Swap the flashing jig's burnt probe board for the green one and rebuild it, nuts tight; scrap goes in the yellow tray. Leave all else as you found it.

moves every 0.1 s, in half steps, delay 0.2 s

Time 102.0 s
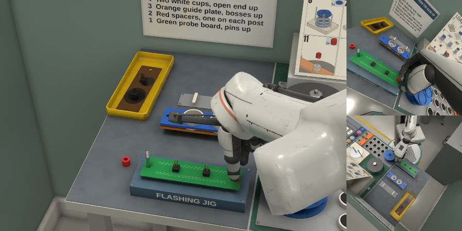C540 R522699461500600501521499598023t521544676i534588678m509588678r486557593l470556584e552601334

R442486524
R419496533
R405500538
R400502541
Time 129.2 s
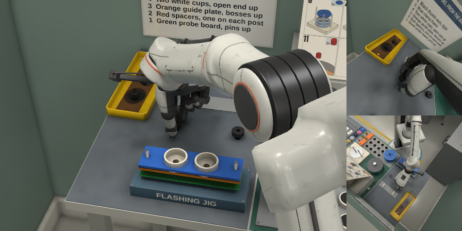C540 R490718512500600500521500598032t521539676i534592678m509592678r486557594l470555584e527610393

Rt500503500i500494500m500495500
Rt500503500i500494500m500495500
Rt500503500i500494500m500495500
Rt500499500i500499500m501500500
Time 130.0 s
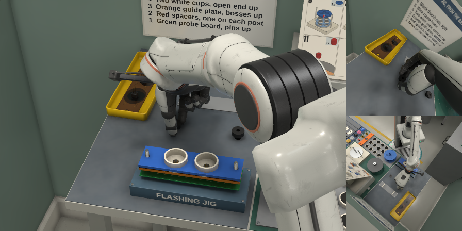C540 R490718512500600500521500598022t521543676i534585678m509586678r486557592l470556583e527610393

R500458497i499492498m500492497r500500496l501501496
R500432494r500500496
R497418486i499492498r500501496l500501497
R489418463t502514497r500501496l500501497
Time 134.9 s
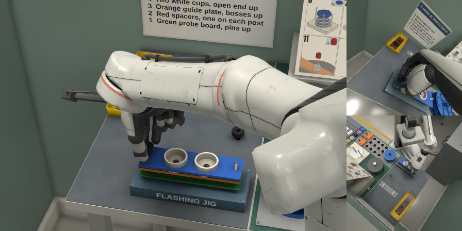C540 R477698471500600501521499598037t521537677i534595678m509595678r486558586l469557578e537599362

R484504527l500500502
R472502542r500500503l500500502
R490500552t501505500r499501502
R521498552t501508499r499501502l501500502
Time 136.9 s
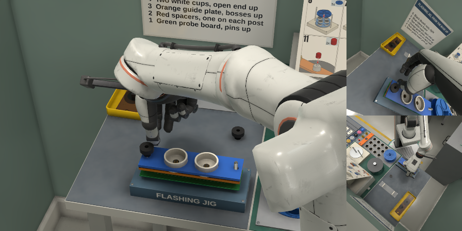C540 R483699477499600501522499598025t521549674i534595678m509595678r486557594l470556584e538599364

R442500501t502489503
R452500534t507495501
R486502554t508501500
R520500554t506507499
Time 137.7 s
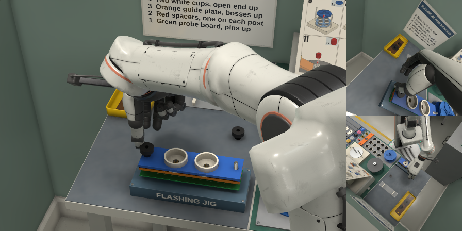C540 R480699483500600500522500598031t531543676i534595678m509595678r486557594l470556584e534600369

R482504445t492491502
R450504465t497488502
R442502501t502489502
R453500535t507495501
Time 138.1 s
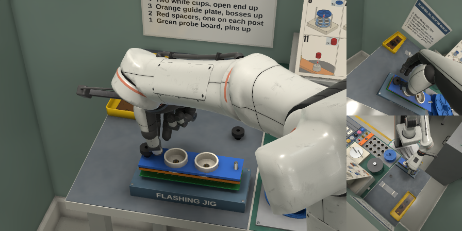C540 R479700473500600501522499598035t513539676i534595678m509595678r486557594l470556584e537599363

R486500554t508502501
R520498554t507508500
R548498528t502511499
R561500496t497509498
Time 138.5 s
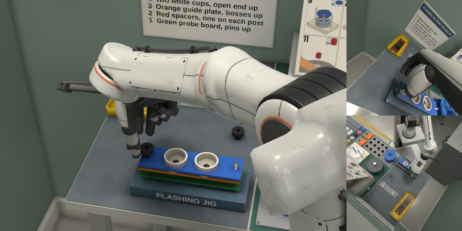C540 R474700482500600500521500598044t525530678i534595678m509595678r486557594l470556584e532601371

R548500463t491506498
R521502442t489497500
R482502445t493491502
R455502460t498488503
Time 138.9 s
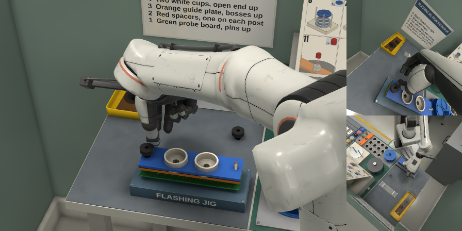C540 R483699477499600501522499598026t520548674i534595678m509595678r486557594l470556584e538599364

R462502479t503490502
R483500494t507495501
Rt505498501
Rt502501500
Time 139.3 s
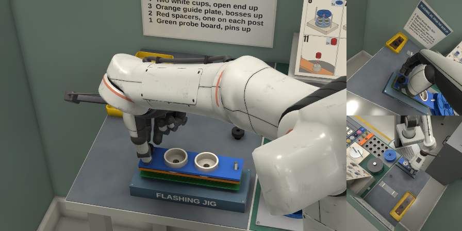C540 R477700472500600501521499598039t519535677i534595678m509595678r486557594l470556584e537599363

R499498501t501503500
R484498516
R472500531
R480500545t501503499
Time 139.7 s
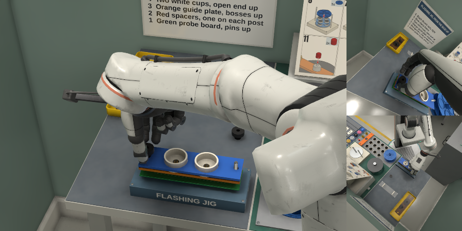C540 R475700473500600501522499598039t520535677i534595678m509595678r486557594l470556584e536600365

R506500551t501505499
R533498541t500505499
R551498523
R554498491t497502500
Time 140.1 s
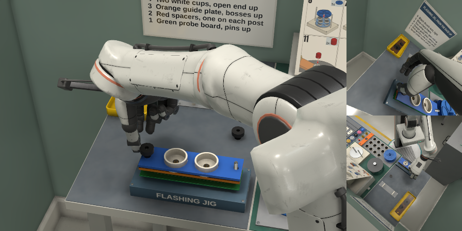C540 R475700483500600500522500598036t524538677i534595678m509595678r486557594l470556584e532601371

R548500466t496499500
R524500450t497496501
R496500445t498494501
R470500456t500494501
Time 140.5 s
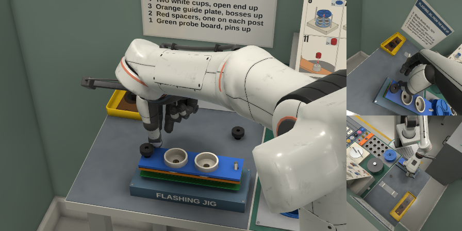C540 R484700478499600501522500598031t520543676i534595678m509595678r486557594l470556584e537599365

R453500476t502495501
R448500504
R455498531t505499500
R479500547t505503500
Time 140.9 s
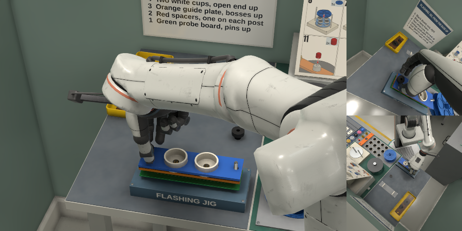C540 R474700474500600501521499598041t519533677i534595678m509595678r486557594l470556584e536600365

R507500549t503503499
R534498540t501503499
R550498521t499503499
R554498491t497502500
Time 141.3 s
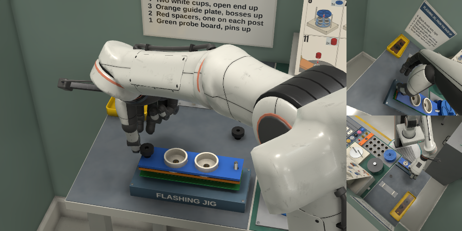C540 R476700484500600500522500598036t527538676i534595678m509595678r486557594l470556584e532601371

R548500466t493499500
R525502449t494495501
R497502443t495493501
R469500455t498492502
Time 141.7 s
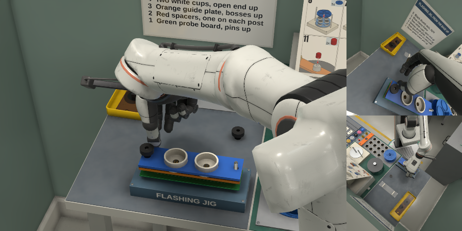C540 R484700477499600501522500598033t520541676i534595678m509595678r486557594l470556584e537599365

R455498472t501494501
R466498480
R486496486t503500500
R499496490t502502500
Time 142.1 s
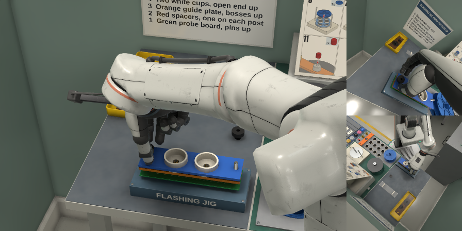C540 R477700471500600501521499598039t519535677i534595678m509595678r486557594l470556584e537599363

Rt502503500
hold
hold
Rt500503500i500497500m500497500
Rt500505500i500494500m500495500
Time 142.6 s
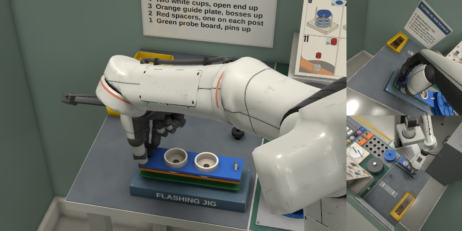C540 R476700470500600501521499598036t521538677i534595678m509595678r486557594l470556584e537599363

Rt500505500m500495500
Rt500505500i500494500m500495500
Rt500505500i500494500m500495500
Rt500505500i500499500m500495500
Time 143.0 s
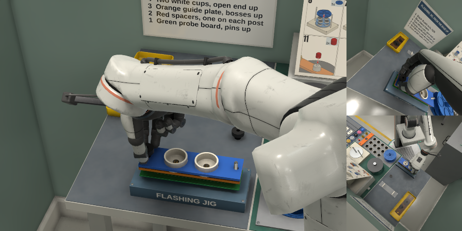C540 R476700470500600501521499598025t522543677i534589678m509590678r486557594l470556584e537599363

Rt500502499i500498499m500499499
Rt501517495i498490497m499493497r500500498l500500498
Rt503530489i497483494m499487493r500500496l501500496
Rt503531489m499486494r500500496
R501498499500508500500i497483494m499486494r500500496l501501496
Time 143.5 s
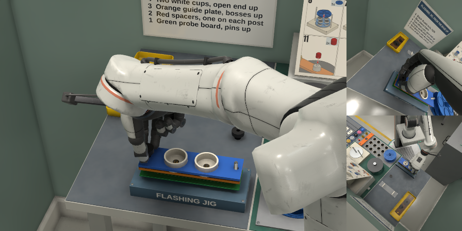C540 R476700470500600501521499598020t521546677i534587678m509587678r486557593l470556583e537599363

R503498500500524500500t504534487i497482494m499484494r500500496l501501496
R503498500500540500500t505536486i497481493m499483493r499500496
R501498499500554500500r499501496l500501497
R501498499500562500500t505540483i496479492m500482491r500501496l500501497
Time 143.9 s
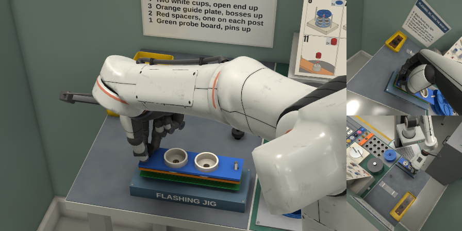C540 R476700470500600501533499594018t521546676i534585678m508586677r487557587l471557578e534600365

R501498499499564499500t506542482i495478492m500481491r500501496l500501497
R503498500499564499500r500501497l500501497
R503498500499564499500t506539483i496480492m499482491r499501497
R503498500497564500500t506533488i497483494m499485494r499502498l500501498
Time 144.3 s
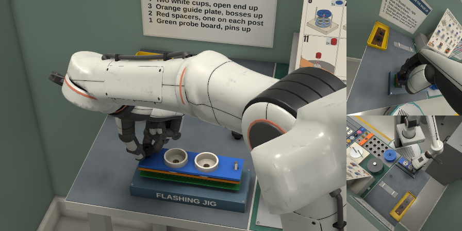C540 R476700470499600501572499569017t520547676i534585678m509586677r486557582l470558574e524603374

R503498500497564500500t507536485i496482493m499484492l500501499
R504498499497564500500t508540483i495480492m499481491r500502499
R503498497499564501500t510542482i495479492m499480490r500502499
R503498497499558501500
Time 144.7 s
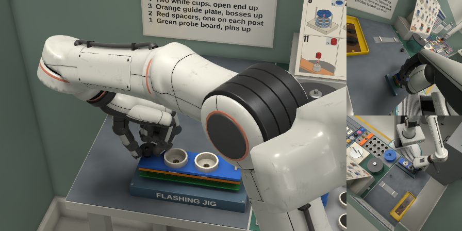C540 R476700471500600501596500528018t517547676i535585678m508587678r486559580l469559572e515610385

R504498496497548500500t513542482m500479490
R503498494497532500500
R503498494499514501500t516542482
R503498494499504501500
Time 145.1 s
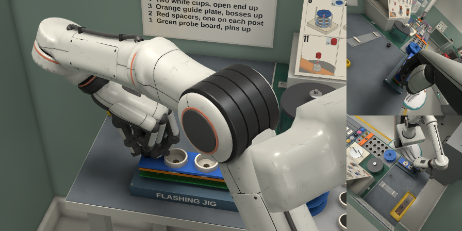C540 R476700471500600501599500487017t514547676i535584678m509587678r486561579l469560572e510616393

hold
Rt518543481i495479491
Rt509522493i497489496m499489495
Rt499500500i500499500m500499500
Rt500499500i500501500m500501500
R501498496t500499500i500502500m500501500
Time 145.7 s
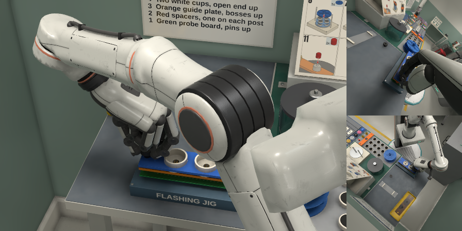C540 R476700471500600501599500486018t514546676i535584678m509588678r486561579l469560572e510616393

Rt500499500i500502500m500502500
Rt500498500i500502500m500503500
Rt503495500i499506500m500505500r500500504l501498504
R501496499t505496500m500503499r500498505l500498504
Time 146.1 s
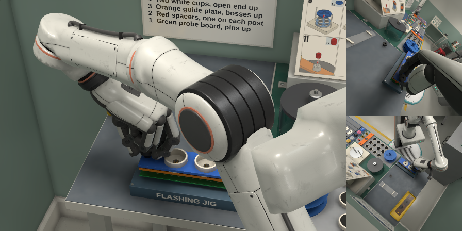C540 R476700470500600501599500486024t514543676i535587678m510590678r486561579l469560572e510616394

R501484499t505498501m499500500r500497510l501497508
R503468500t504500500l500499505
R506460503500494500500r500500505l500500504
R513462507500488500500t502499500i500501500m500502500r500500503l500500502
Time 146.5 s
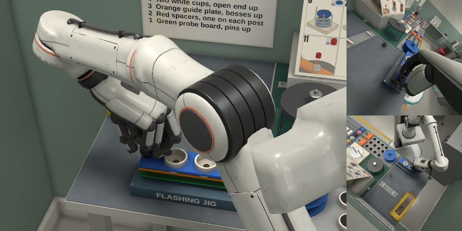C540 R476697470500600501599500486032t519540677i534593678m509593678r486557589l469556580e511616393

R527478516500474500500t501496500i500504500m500505500r500500503l501500502
R541494524500458500500l501500502
R551502531500448500500t500497500r500500502l501500502
R555502535501442499500
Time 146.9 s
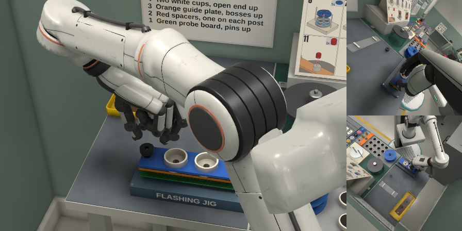C540 R482692474500600500600500505038t521537676i534596678m509596678r486558593l469557582e515611389

R558500538503438500500l500499501
R557500537503440500500l500499501
R558502535503440500500
R561506538503440500500
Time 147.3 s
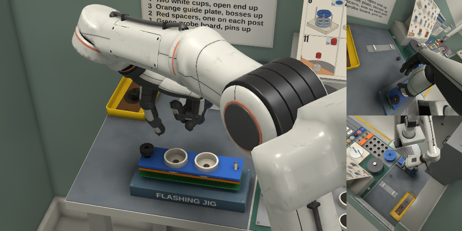C540 R494692482500600500587500549040t521536676i534597678m509597678r486557594l469556584e526605380

R567514541503442500500
R571524545503444500500
R571534545504452501500
R574542545504456501500
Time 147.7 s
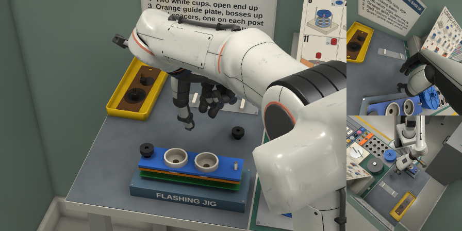C540 R507696492500600499557501582040t521536676i534597678m509597678r486557594l469555584e536601373

R572544544504460501500
R565538540504466501500
R551528531503474500500
R535518521503484500500
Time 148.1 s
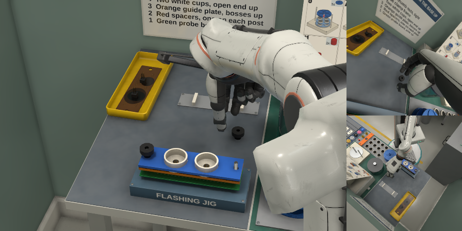C540 R522705501500600499529501596040t521536676i534597678m509597678r486557594l469555584e540601376

R517508511503492500500
R506502503503498500500
hold
hold
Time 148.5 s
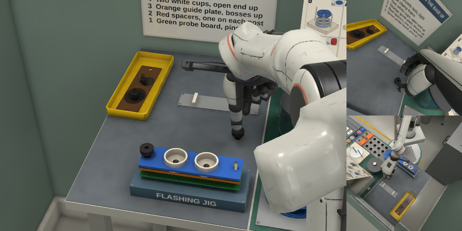C540 R527708505500600500521500598040t521536676i534597678m509597678r486557594l469555584e541602378

hold
hold
hold
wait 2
R500500497
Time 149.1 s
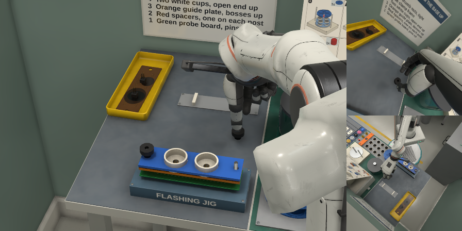C540 R527708505500600500522500598040t521536676i534597678m509597678r486557594l469555584e541602378

hold
R499500499
hold
hold
R500512497
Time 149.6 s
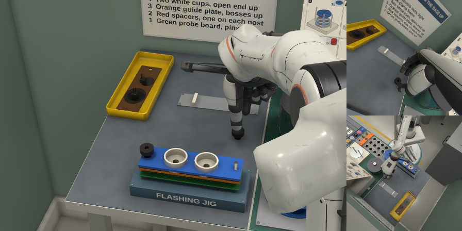C540 R527708505500600500522500598040t521536676i534597678m509597678r486557594l469555584e541602378

R499524496
R499536493
R499536496
R500532497
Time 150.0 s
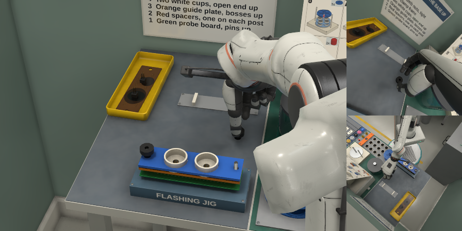C540 R526713504500600500522500598040t521536676i534597678m509597678r486557594l469555584e541602379

R500522497t500503500i499496500m500496500
R501510499t500505500i499494500m500494500
R500500500i500494500m500494500
Rt500504500i500494500m500494500
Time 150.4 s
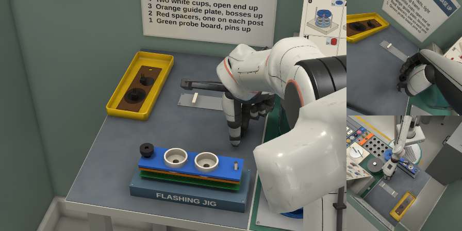C540 R526719504500600500522500598034t521538676i533593678m509594678r486557594l469555584e540603382

Rt500504500i500494500m500494500
Rt500504500i500494500m500494500
Rt500501500i500494499m500498499
Rt500499500i500494500
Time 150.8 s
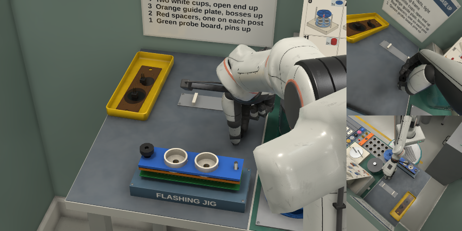C540 R526719504500600500522500598023t521542677i534586678m509587679r486557594l469555584e540603382

Rt500503499i500498499m500497498
Rt501510498i499498499m500495499r500500498l501500498
Rt501512498i499498499m500495499r500500496l501501496
R501496499t501513497i499496498m500494498r500500496
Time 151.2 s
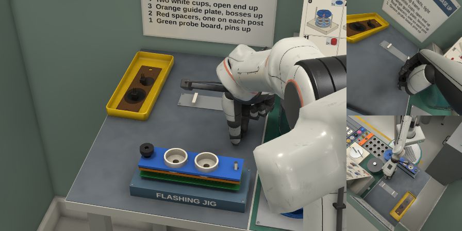C540 R526719504500600500522500598021t521542677i534583678m509586678r486557593l470555584e540603382

R501480499t501511497i499494498r500500496l501501496
R500460497m500493497r500500496l501501497
R499434496t501512497r500500496l501501497
R499418487r500501496l500501497
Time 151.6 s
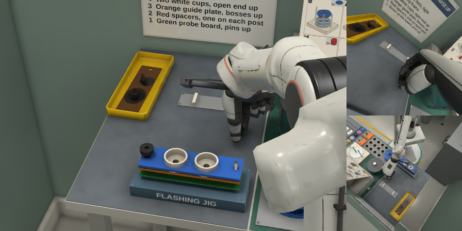C540 R526714504500600501522499598020t522543677i534583678m509586678r486557588l470557579e541602380

R496420459t501513496i499494498m499492497r500501496l500501497
R491434429t501515496i499493498r499501496l500501497
R489450407r499501496l500501497
R487462397
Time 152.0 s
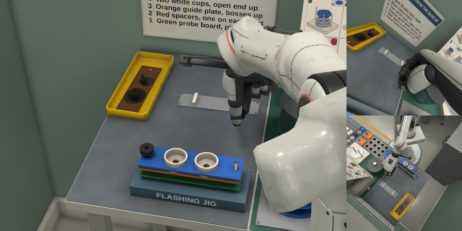C540 R525698496500600501522499598020t522544676i534583678m508586678r486558583l470558575e543599366

R487476400r500502498l500501498
R490488411
R491502421
R491512432
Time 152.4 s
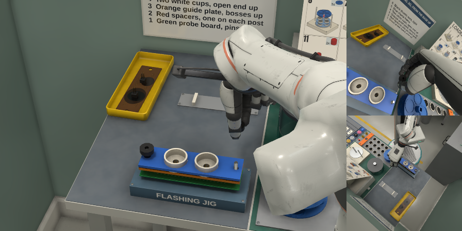C540 R523692475500600502522498598019t522544676i534583678m508586678r486560580l469560572e547599344

R493516445
R494512458
R499508476
R500504492
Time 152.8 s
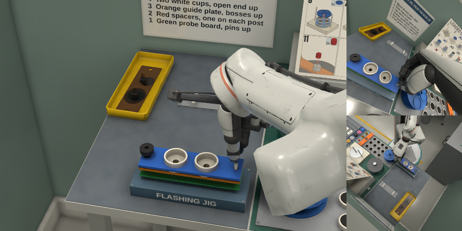C540 R521694462500600502522498598019t522544676i534583678m508586678r486560580l469560572e552601334

hold
hold
hold
hold
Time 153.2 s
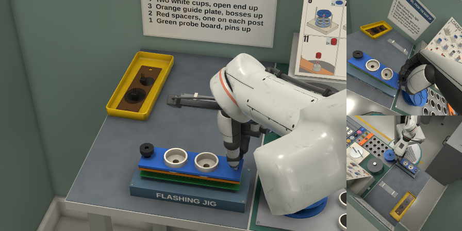C540 R521695461500600501522499598019t522544676i534583678m508586678r486560580l469560572e552601334

hold
hold
Rm500491496r499501499
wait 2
R501502499
R501506499
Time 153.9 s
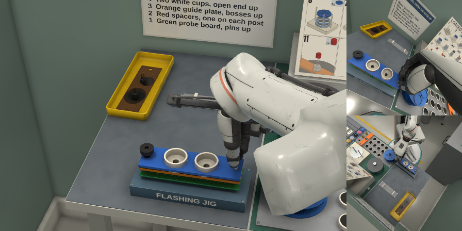C540 R521695461500600501522500598019t522544676i534583678m509585678r485561579l469560572e552601334

R501510499
R501512499
R500508500
hold
